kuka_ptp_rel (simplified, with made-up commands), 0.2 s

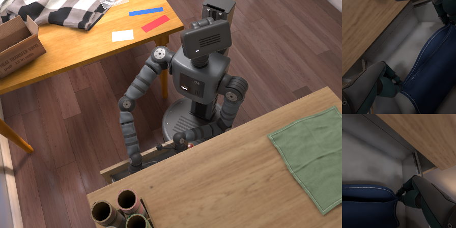R joints 72 13 -113 54 -121 27 -142, 576 -49 386, 4 -10 -99, 88 48 -1, 0, tips 5 53 121, 19 51 125, 6 49 68, -10 43 56, -22 42 51. L joints 3 4 -37 103 -31 -94 71, 383 88 386, -1 0 -100, -78 -62 1, 0, tips 10 -41 124, 18 -49 125, 6 -45 63, -10 -43 56, -22 -42 51. Torso joints 369. Camera 776 295 1779, -42 -26 -87, -49 87 -2

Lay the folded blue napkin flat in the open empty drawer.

R: PTP_REL {A1 -3.82, A2 -5.08, A3 0.13, A4 -8.63, A5 -3.71, A6 -3.68, A7 1.62}
L: PTP_REL {A1 1.85, A2 3.06, A3 -1.86, A4 -4.44, A5 1.51, A6 2.49, A7 6.58}
